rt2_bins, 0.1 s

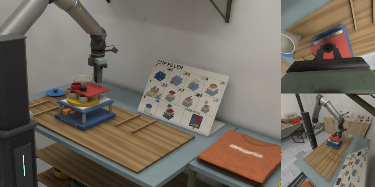R -20 -541 993, 0 -1 -100, -94 33 0, 29. Base. Camera -1266 688 1590, 58 -73 -35, -77 -64 5

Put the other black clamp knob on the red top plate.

0 128 128 126 129 129 128 212 128 128 128
